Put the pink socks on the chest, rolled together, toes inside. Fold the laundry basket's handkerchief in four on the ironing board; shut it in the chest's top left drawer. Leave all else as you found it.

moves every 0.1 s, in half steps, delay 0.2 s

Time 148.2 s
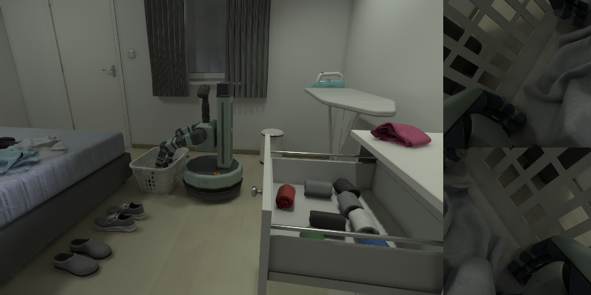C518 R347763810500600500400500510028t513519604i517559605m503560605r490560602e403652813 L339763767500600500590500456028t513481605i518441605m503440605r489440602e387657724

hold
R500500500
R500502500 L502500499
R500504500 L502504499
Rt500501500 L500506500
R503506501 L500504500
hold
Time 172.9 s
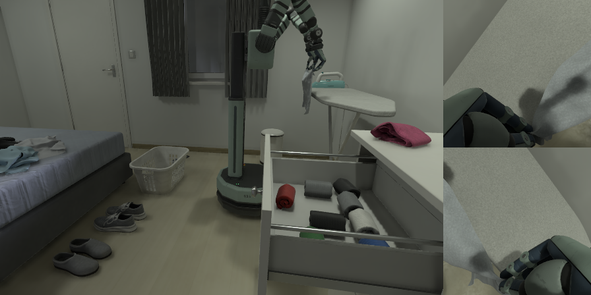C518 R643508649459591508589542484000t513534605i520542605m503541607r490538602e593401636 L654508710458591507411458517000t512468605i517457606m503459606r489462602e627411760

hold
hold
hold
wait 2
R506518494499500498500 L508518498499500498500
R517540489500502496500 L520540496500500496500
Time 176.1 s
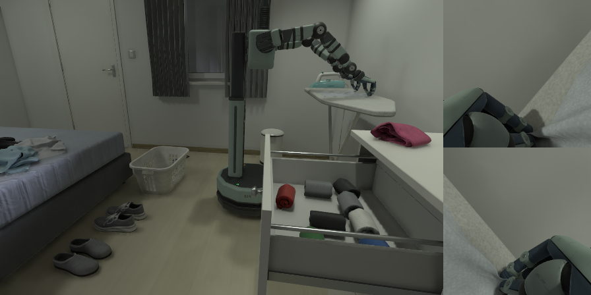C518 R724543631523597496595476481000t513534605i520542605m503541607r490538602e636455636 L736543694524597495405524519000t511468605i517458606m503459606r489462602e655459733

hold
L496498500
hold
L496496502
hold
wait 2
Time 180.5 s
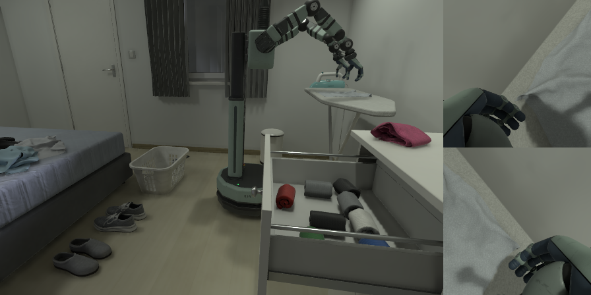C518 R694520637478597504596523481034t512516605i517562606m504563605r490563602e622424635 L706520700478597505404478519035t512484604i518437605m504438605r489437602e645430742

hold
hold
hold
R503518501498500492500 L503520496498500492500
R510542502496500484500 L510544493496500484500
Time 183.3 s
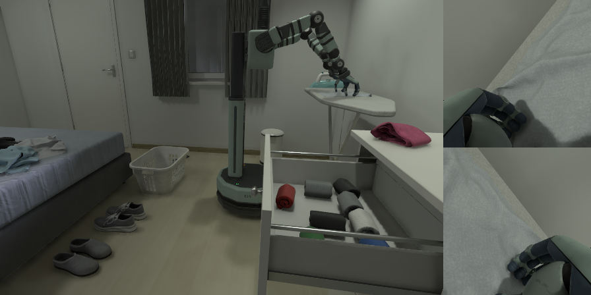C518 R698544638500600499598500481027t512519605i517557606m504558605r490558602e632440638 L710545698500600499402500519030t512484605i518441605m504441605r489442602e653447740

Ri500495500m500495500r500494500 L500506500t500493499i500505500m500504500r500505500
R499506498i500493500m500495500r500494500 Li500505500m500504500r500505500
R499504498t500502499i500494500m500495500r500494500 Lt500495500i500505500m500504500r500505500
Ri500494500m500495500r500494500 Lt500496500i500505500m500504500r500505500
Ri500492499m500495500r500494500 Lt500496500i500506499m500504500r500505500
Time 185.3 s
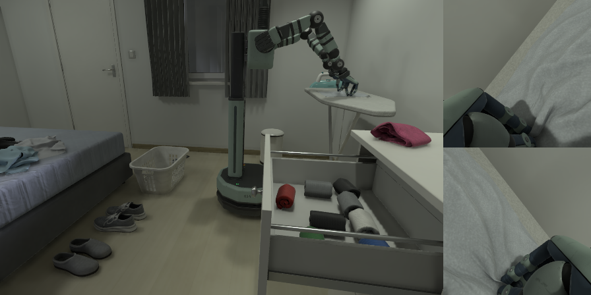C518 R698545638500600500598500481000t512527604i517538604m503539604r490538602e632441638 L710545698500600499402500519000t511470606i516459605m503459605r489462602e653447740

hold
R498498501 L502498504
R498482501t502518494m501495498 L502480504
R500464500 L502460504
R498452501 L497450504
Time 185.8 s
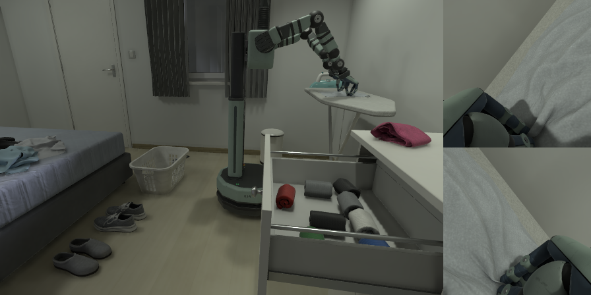C518 R699544638500600500598500481000t513527604i518538604m504538605r490538602e631439638 L711544698500600500402500519000t510469605i514458605m503459605r489462602e652445740

R494458501 L495456503
R496476500 L496476500
hold
hold
hold
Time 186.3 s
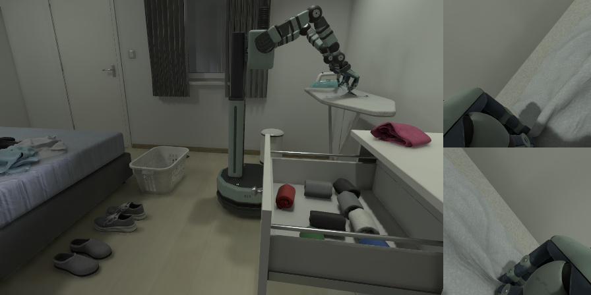C518 R698536638500600499598500481000t513527604i518538604m504538605r490538602e628434638 L710536699500600500402500519000t510469605i514458605m503459605r489462602e650440741

L497498499
hold
R494496501 L495496498
hold
hold
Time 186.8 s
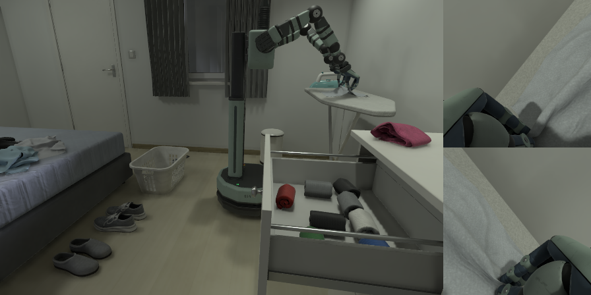C518 R698536638500600499598500481000t513527604i518538604m504538605r490538602e628433638 L710536698500600500402500519000t510469605i514458605m503459605r489462602e650439741

R498500501 L498498501
hold
hold
R504478498501500497500 L504478498500500496500
R513454495500500491500 L512454496500500491500
R525434491498500488500 L522434495498500488500
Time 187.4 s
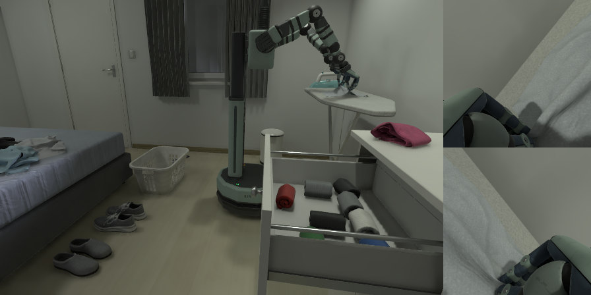C518 R699534638501600500598499481000t513527604i518538604m504538605r490538602e628433638 L711534698501600500402501519000t510469605i514458605m503459605r489462602e650438741

R534420491499500485500 L533422494497500486500
R546416489498502483500 L545418492498498483500
R554420487495502482500 L553420490497498481500
R560426484495500482500 L560424489497500481500
R560432484498500483500 L559432491496500484500
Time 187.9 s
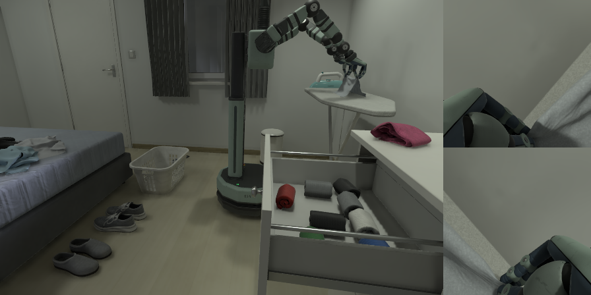C518 R710514635515599497597485480000t513527604i518538604m504538605r490538602e624426638 L722514696515599498403515518000t510469605i514458605m503459605r489462602e646431741

R548444488498500488500 L548444493498500488500
R534458491497500490500 L535458493499500489500
R516476496 L516476496
R504490498 L503490501
hold
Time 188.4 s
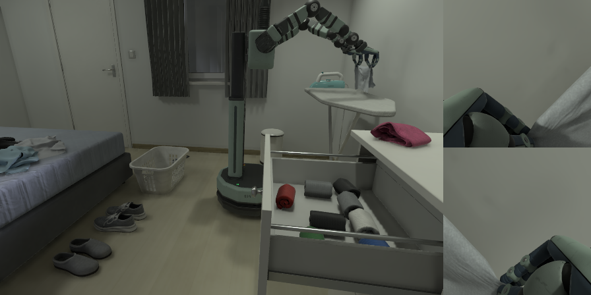C518 R722501633525597495595475481000t513527604i518538604m504538605r490538602e624427638 L734501694525597496405526518000t510469605i514458605m503459605r489462602e646431738

hold
hold
L497500499
R497500499
R497502499
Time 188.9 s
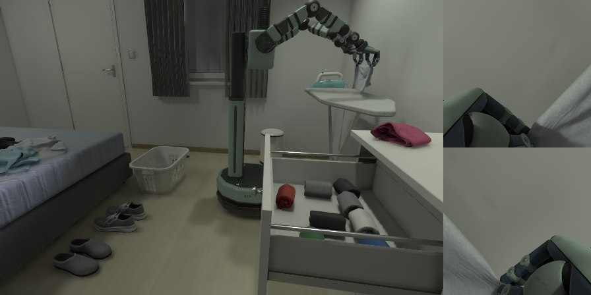C518 R723501633525597495595475481000t513527604i518538604m504538605r490538602e624427638 L734501694525597496405526518000t510469605i514458605m503459605r489462602e645431738

hold
R498498501
hold
hold
hold
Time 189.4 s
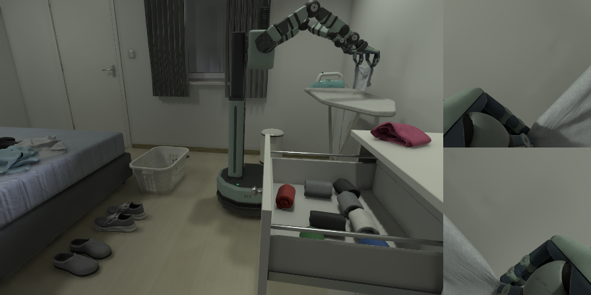C518 R723502632525597495595475481000t513527604i518538604m504538605r490538602e624427638 L734501694525597496405526518000t510469605i514458605m503459605r489462602e646431738

hold
hold
hold
hold
hold
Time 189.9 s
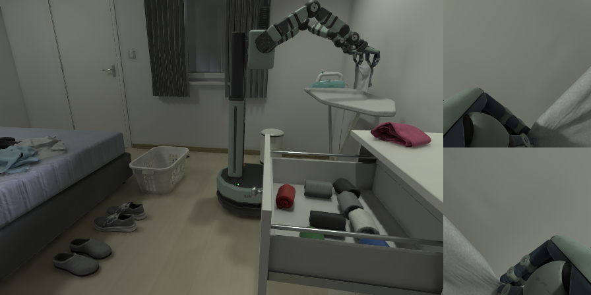C518 R723502633525597495595475481000t513527604i518538604m504538605r490538602e624427638 L734501694525597496405526518000t510469605i514458605m503459605r489462602e646431738

hold
hold
hold
hold
hold
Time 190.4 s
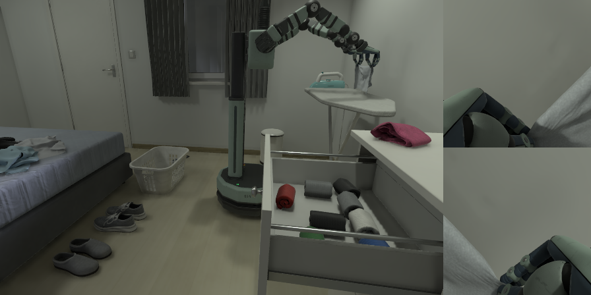C518 R723502633525597495595475481000t513527604i518538604m504538605r490538602e624427638 L734501694525597496405526518000t510469605i514458605m503459605r489462602e646431738

hold
hold
hold
hold
hold
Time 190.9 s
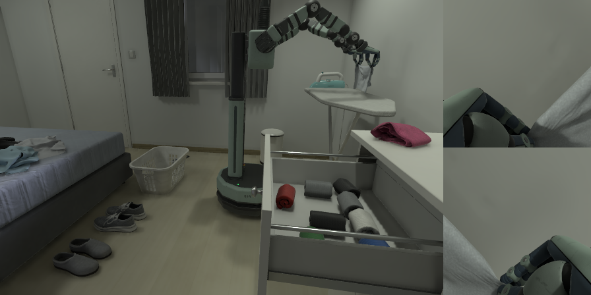C518 R723502633525597495595475481000t513527604i518538604m504538605r490538602e624427638 L734501694525597496405526518000t510469605i514458605m503459605r489462602e646431738

hold
hold
hold
hold
R483510502 L486510503
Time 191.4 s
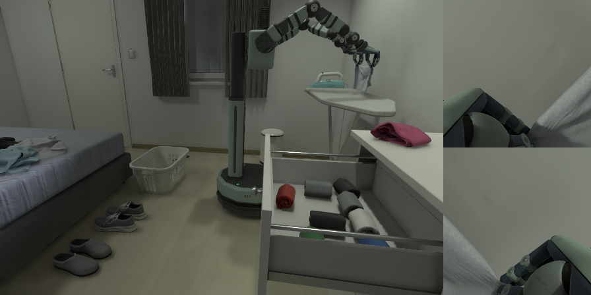C518 R723502633525597495595475481000t513527604i518538604m504538605r490538602e624427638 L734501694525597496405526518000t510469605i514458605m503459605r489462602e646431738

R469524505 L470524507
R453536509 L456536510498502501500
R441542513500498500500 L443544512499502503500
R433544515502498504500 L435546514500500504500e502500521
R431542514501500506500 L430542513501500506500e501500520
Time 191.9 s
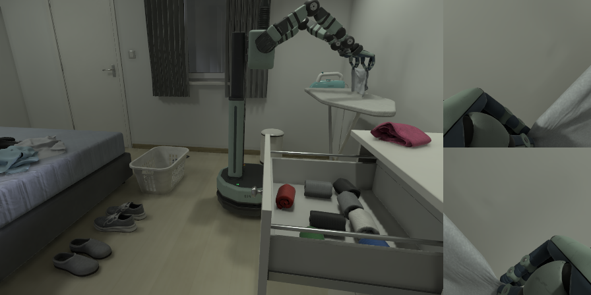C518 R714509634525597495595475481000t513527604i518538604m504538605r490538602e623425638 L726509696524597495405525519000t510469605i514458605m503459605r489462602e645430742

R430538513502500508500 L430540513500500509500
R429540515503500510500 L428540513501500511500
R430540513502500512500 L428540513504500512500
R430542513502500512500 L430542513504500512500
R432544513502500512500 L432544513502500512500
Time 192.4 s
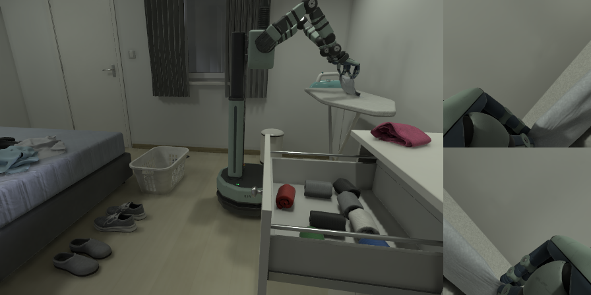C518 R697519638518598497596482481000t513527604i518538604m504538605r490538602e621422639 L709519699518598496403518519000t510469605i514458605m503459605r489462602e644428746

R434544512502500512500 L434546512503500514500
R437544513502500512500 L436544511502500512500
R439544512504500512500 L438542511502500512500
R442542510503500510500 L443540512503500510500
R448540509502500508500 L448540509502500508500
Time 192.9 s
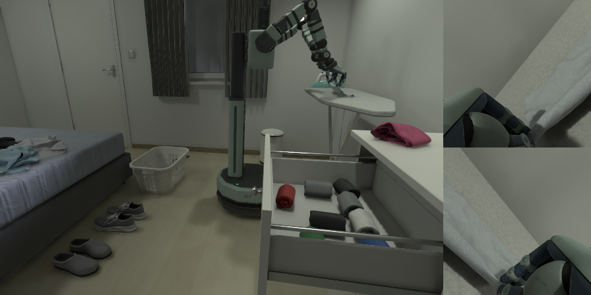C518 R678533642506600499598494481000t513527604i518538604m504538605r490538602e621423641 L689533703505600498402505519000t510469605i514458605m503459605r489462602e645430747

R453538509501500506500 L454538507501500506500
R459532508500500504500 L458532506
R469524505 L467524506501500502500
R478516505501500502500 L478516505501500502500
R488508502 L488508502
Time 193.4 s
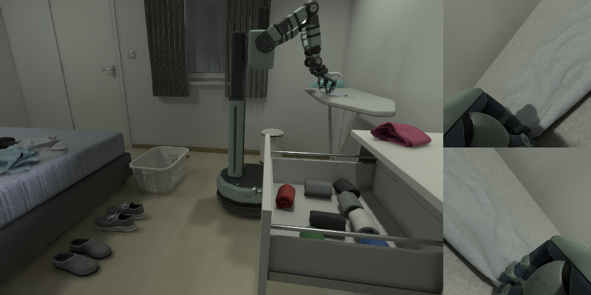C518 R667542644501600500598499481000t513527604i518538604m504538605r490538602e624426642 L679541705501600500402501520000t510469605i514458605m503459605r489462602e647433745

hold
hold
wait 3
L500498500
hold
L500500500
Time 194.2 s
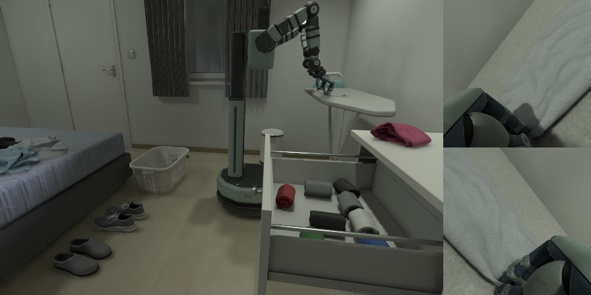C518 R665543644500600500598500481000t513527604i518538604m504538605r490538602e625428643 L677543705500600500402500520000t510469605i514458605m503459605r489462602e648434744

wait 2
L497498499
Rt501511496i499499499m499502499r499506501 Lt504486495i503505498m500499499r500494501
Rt500499499i500513502m499515501r499513501 Lt503502498i502493500m500488500r498484501
Rt500491500i501522501m499524502r499520502 Lt502513499i502482500m500483500r500482500
Rt500488501i500522501m500520501r500518500 Lt502516499i501481500r500485499
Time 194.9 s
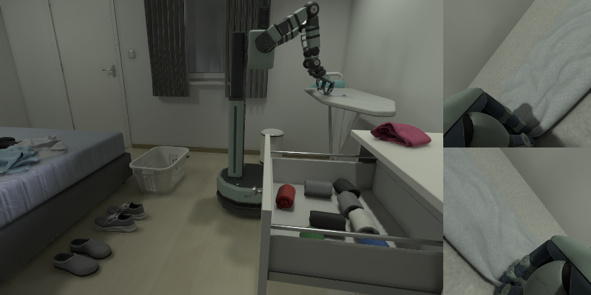C518 R665543644500600500598500481000t512528604i517540605m504541605r489543602e625428643 L677543705500600500402500519000t511468605i517457605m503456605r489456603e648435744

Ri500516499m500512499r501512499 Li501484500m500489500r502492499
Ri499507500r501506499 Lt500506500i501494500r501493500
Ri500502500
Lr500497500
hold
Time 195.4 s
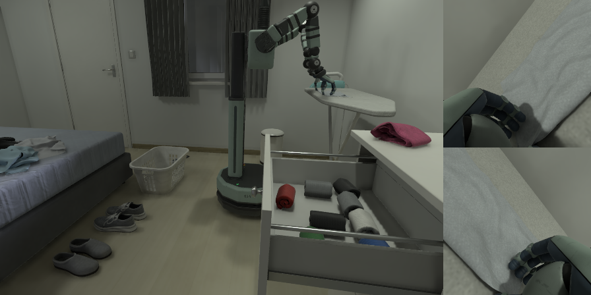C518 R665543644500600500598500481033t512517605i517562605m503562605r490562602e625428643 L677543705500600500402500520033t513484604i518438605m503439605r489439602e648435744

Rt500501500
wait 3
R497496499 L497496499
R497492499 L497492499
R498486501 L497486499
R498474501 L497474499e493486513
R497460499 L498460501
R496456500 L498456501
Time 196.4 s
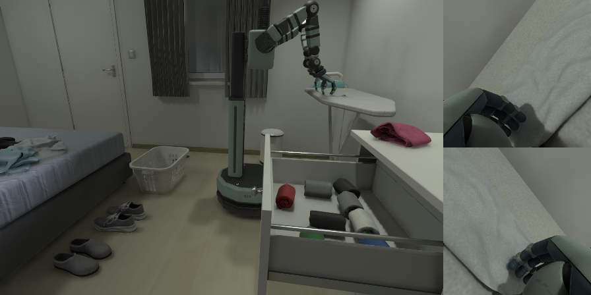C518 R665541644500600500598500481032t513517605i518562605m503562605r490562602e623425643 L677541705500600500402500519033t512484604i518438605m503438605r489438602e647432745

R496462502 L496460500
R498476501 L497476499
hold
hold
hold
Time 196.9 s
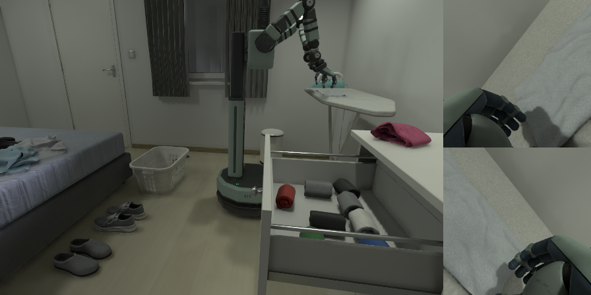C518 R665533644500600500598500481032t513517605i518562605m503562605r490562602e618419642 L677533706500600500402500519033t512484604i518438605m503438605r489438602e643427747

R501496502500492500500t500498500i500501500m500501501r500502500 L506496494500508500500t500501500i500498500m500498500r500498500
R503492505499484498500t500496500i500504500m500504501r500504500 L515492490500516500500
R506488506499476498500m500504500 L526488484500522500500
R507486510500472500500 L534486482499528498500t500501500
R507486510500468500500i500501500 L539484479499532498500
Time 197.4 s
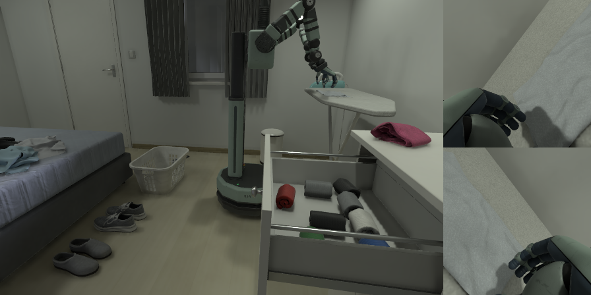C518 R666532645501600500599499489036t512515605i518564605m503564606r490564602e618418639 L680532704499600500404499527035t512484604i518437605m503437605r489436602e643427750

R508486511500466500500 L539484479500534500500
R508486511500468500500 L538484478500534500500
R507484510500468500500 L538484478499534498500
R507484510500466500500 L539484479499534498500
R508486511500466500500 L539484479499534498500
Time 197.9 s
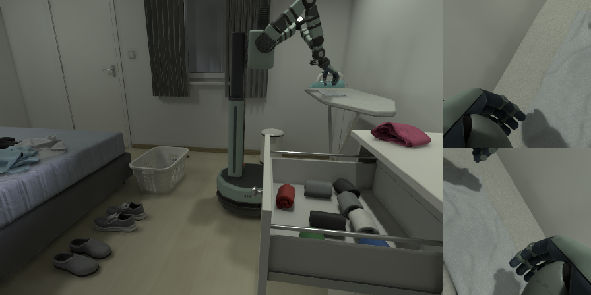C518 R668528648500600500598500519040t512513605i518566605m503566605r490566602e616417630 L690528698499600500416499554036t512485604i518437605m503436605r489436602e644430755

R508486511500468500500 L539484479499532498500
R507486510500468500500 L537486480500532500500
R507486510500468500500 L537486480500532500500
R507486510500468500500 L534486479499530498500
R505488509500474500500 L527488483499526498500
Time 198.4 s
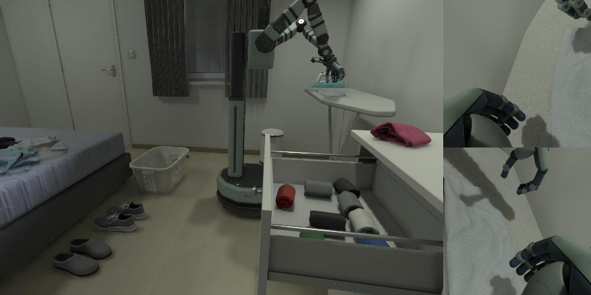C518 R671525651500600500588500548040t512513605i518566605m503566605r490566602e615418625 L701525693499600500437500578036t512485604i518437605m503436605r489436602e647434753

R504492507500482500500 L520492487500518500500
R500494504500490500500 L510494493500510500500
hold
hold
hold
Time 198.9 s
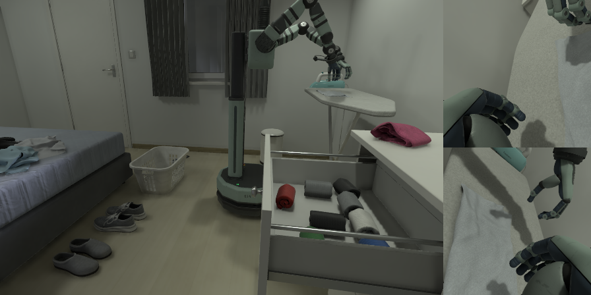C518 R673522653500600500578500563040t512513605i518566605m503566605r490566602e615418624 L708523689499600500452500588036t512485604i518437605m503436605r489436602e649437750

R498504508500492500500 L496502493500502500500
R499510514500484500500 L493508483
R499516523500478500500 L489516474500504500500
R497518529500472500500 L488518468502506499500
R496520531500468500500 L485520463502508499500
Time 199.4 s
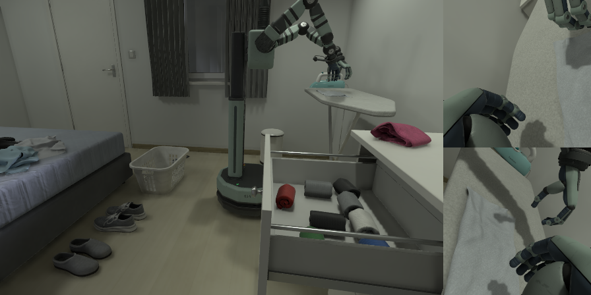C518 R673524655500600500573500569040t512513605i518566605m503566605r490566602e617420624 L707524687499600500453500588036t512485604i518437605m503436605r489436602e650439748

R496520531500466500500 L485520463499508498500
R495520534502466499500 L483520464499508498500
R495520534502466499500 L484520466500508500500
R497522533499466498500 L486520465500508500500
R496522531499466498500 L485520463500508500500
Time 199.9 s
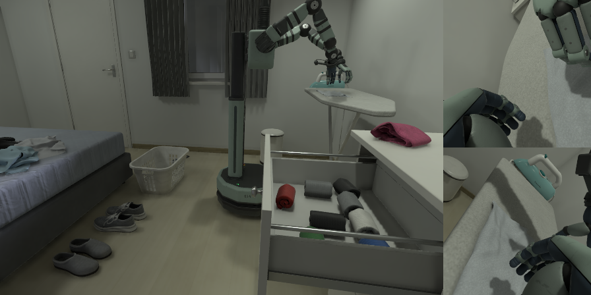C518 R672530663500600500548500588040t512513605i518566605m503566605r490566602e623427627 L703530677500600500459500591036t512485604i518437605m503436605r489436602e651443740

R496522531500468500500 L486520465500508500500
R495522530500470500500 L486522469500508500500
R496524522500478500500 L490526476
R497526515500486500500 L492528484499504498500
R498528508 L494530494
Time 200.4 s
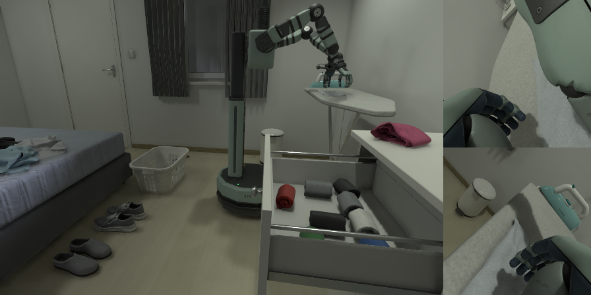C518 R672536671500600500520500598040t512513605i518566605m503566605r490566602e629435631 L700536668500600500466500594036t512485604i518437605m503436605r489436602e652448733

R497530504500498500500 L497532499500500500500e507534496
R497524499 L498526501e507532501
R497518499 L498518501e504522498
L496510500
R497502499 L496502500
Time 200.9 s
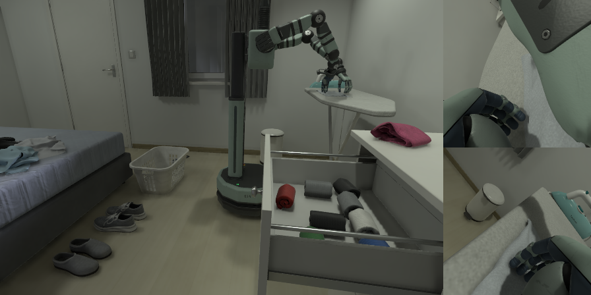C518 R672543673500600500516500599040t512513605i518566605m503566605r490566602e632441632 L700544666500600500467500594036t512485604i518437605m503436605r489436602e654454733

hold
R498500501
hold
R498502501 L498502501
L498504501
R497504499 L498504501
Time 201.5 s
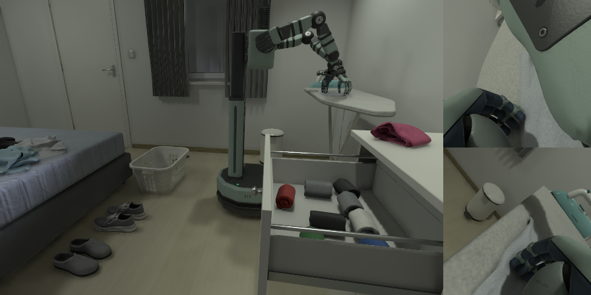C518 R672544673500600500516500599040t512513605i518566605m503566605r490566602e632442632 L700545666500600500467500594036t512485604i518437605m503436605r489436602e654455732

L498506501
hold
hold
Rt500504500i500496500m500497500r500496500 Lt500497500i500503500m500503500r500504500
Rt500506500i500495500m500495500r500495500 Lt500495500i500505500m500505500r500505500
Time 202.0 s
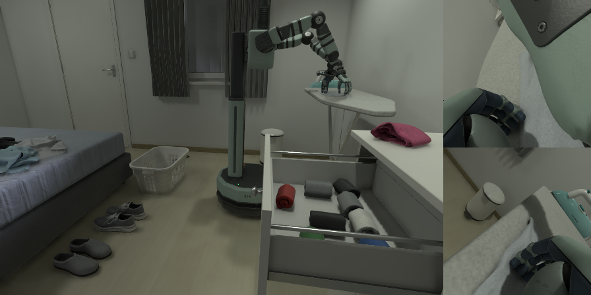C518 R672544673500600500516500599040t512513605i518566605m503566605r490566602e632442632 L700545666500600500467500595036t512485604i518437605m503436605r489436602e654455732

Ri500495500r500495500 Lr500505500
Ri500494500m500495500r500495500 Li500505500m500505500r500505500
Rt501506500i500494500m500495500r500495500 Lt500495500i500505500m500504500r500505500
Rr500495500 Li500505500m500504500r500505500
Rt501507499i500493499m500495500r500494500 Lt500497500i500506500m500505500r500505500
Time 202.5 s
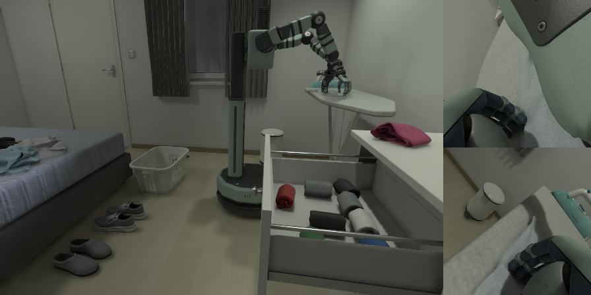C518 R672544673500600500516500599032t512515605i518560606m503559605r490559602e632442632 L700545666500600500467500594029t512484605i518442605m503443605r489443602e654455732

Rt500507499i500493499m500495500r500495500 Lt500499500i500506500r500505500
Rt500507499m500495500r500494500 L498504501i500506500m500505500r500505500
Rt500502500i500495500m500495500r500494500 Li500506500m500505501r500505500
Ri500496500m500495500r500494500 Li500507499m500505500r500505500
Ri500496500m500495500r500494500 Li499507500m500505500r500505500
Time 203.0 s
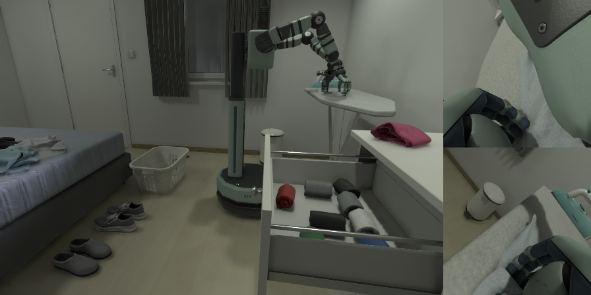C518 R672544673500600500516500599022t512518605i518552605m503553605r490550602e632442632 L700545666500600500467500595023t512485605i518450606m503450605r489451602e654455732

Ri500495500m500495500r500494500 L496506502i499507500m500506500r500506500
Ri500495500m500495500r500494500 Li500507499m500505500r500506500
Ri500495500m500495500r500494499 Li500508498m500506500r500506500
Ri500494500m500495500r500495499 Lm500506499
Ri500494500m500495500 Lt501490499m501502499
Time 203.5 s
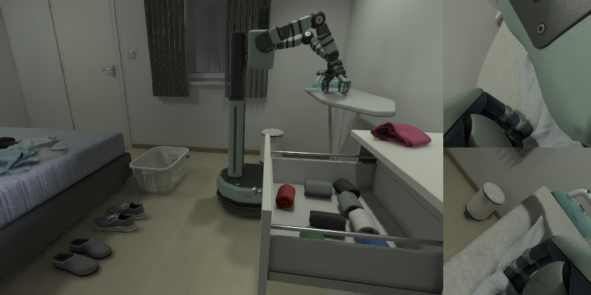C518 R672544673500600500516500599017t512517605i518547606m503547605r489542603e632442632 L700545666500600500467500595015t512484605i518458606m503456606r489458603e654455732

Ri500493499m500494500 Lt502481496i499506497m501503497
Rt500505500m500496500 Lt502472492i498510495m501505497
Rt501515497i499494498m500498498 Lt502475492i498510495m500506497r500501500
Rt502524494i499491496m501495497
R497504499t503529490i498489494m501493496 Lt502478493i497511495m501506498
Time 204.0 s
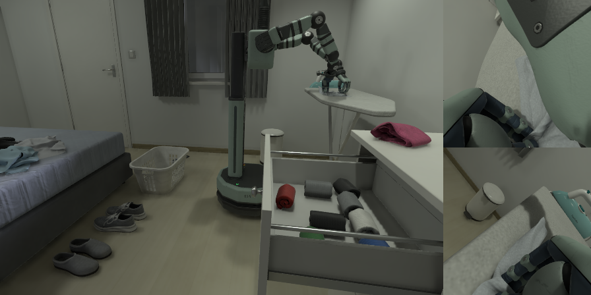C518 R672544673500600500516500599006t512520605i518538604m503540605r489538602e632442632 L700545666500600500467500594000t513475604i518463603m503462604r489461602e654455732

Ri498490495 Lt502477492m502506498
Lt502476492
hold
Rt503524491i498489494
Rm499493497 Lt502476491
R498498501 L498502501
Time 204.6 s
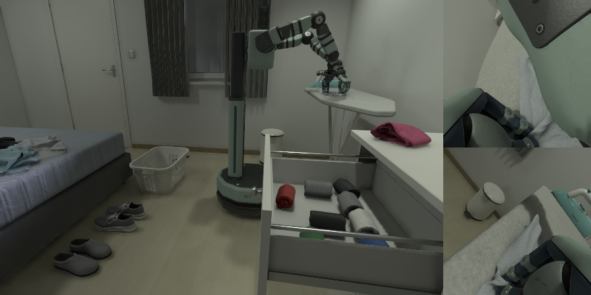C518 R672544673500600500516500599000t513526604i518537604m505539605r489538602e632442632 L700545666500600500467500594000t513475604i518463604m504463605r489462602e654455732

R497488499i498488494 L498490501
R497472499 L498472501
R495456498 L496452502
R493448499t502524491 L495444503
R495456498500498500500 L496452502
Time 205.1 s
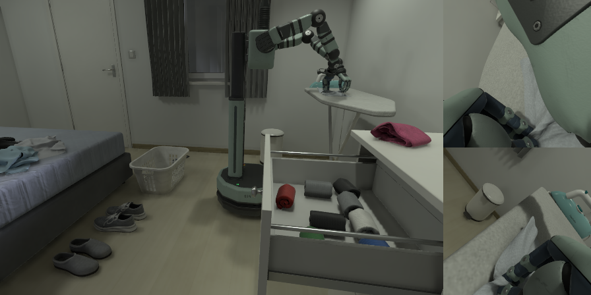C518 R672539672500600500516500599000t513526604i518538604m506539605r489538602e630438632 L700540666500600500467500594000t514474604i518463604m504463605r489462602e653451733

R497468499 L498466501
R500484500501500502500 L500484500
hold
hold
hold
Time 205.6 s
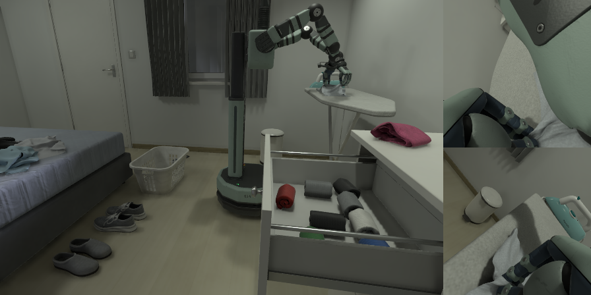C518 R672532672499600500516500599000t513526604i518538604m506539605r489538602e628433631 L700533666500600500467500594000t514474604i518463604m504463605r489462602e652446734

L496498502
hold
R497500499 L497498504
hold
hold
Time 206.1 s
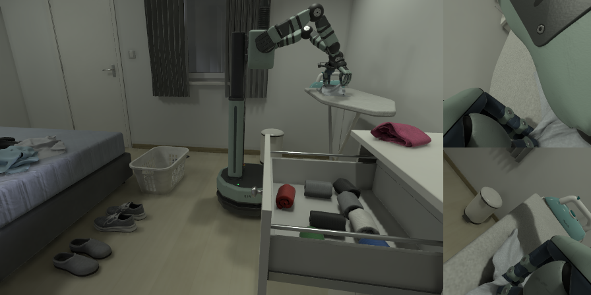C518 R672532672499600500516500599000t513527604i518538604m506539605r489538602e628433631 L700533667500600500467500594000t514474604i518463604m504463605r489462602e652446734

hold
L496498500500510500500
L493500499500518500500
L492502498499526498500
L492504498499532498500
L490504498500536500500
